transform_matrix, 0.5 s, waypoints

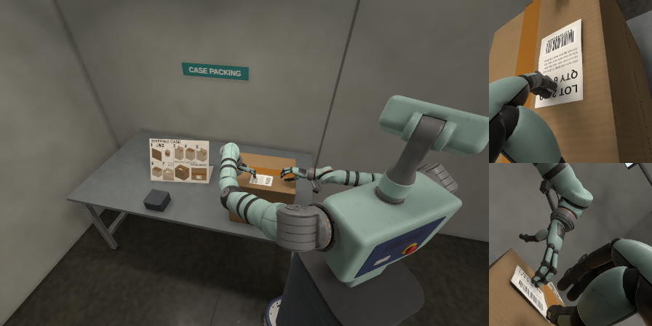R 465 -3 358, 46 55 -70, 38 59 71, 16, tips 13 25 104, 18 54 105, 3 53 105. L 554 190 328, 0 21 -98, -4 98 21, 81, tips 13 31 89, 18 -110 90, 3 -110 91. Base. Camera -248 485 1157, 72 -27 -64, -36 -93 0
right matrix: -0.805 0.379 0.457 0.465 0.590 0.591 0.550 -0.003 -0.061 0.712 -0.699 0.358; gripper: 0.016; thumb: 0.013 0.025 0.104; index: 0.018 0.054 0.105; middle: 0.003 0.053 0.105
left matrix: -0.999 -0.044 0.003 0.554 -0.043 0.976 0.212 0.190 -0.012 0.212 -0.977 0.328; gripper: 0.081; thumb: 0.013 0.031 0.089; index: 0.018 -0.110 0.090; middle: 0.003 -0.110 0.091
base: 0.000 0.000 0.000

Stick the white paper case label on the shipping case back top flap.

right matrix: -0.782 0.536 0.319 0.441 0.622 0.707 0.338 -0.038 -0.044 0.462 -0.886 0.371; gripper: 0.052; thumb: 0.013 0.004 0.105; index: 0.018 0.074 0.105; middle: 0.003 0.073 0.106
left matrix: -0.999 -0.042 -0.010 0.554 -0.043 0.964 0.261 0.190 -0.001 0.261 -0.965 0.319; index: 0.018 -0.110 0.089; middle: 0.002 -0.112 0.092
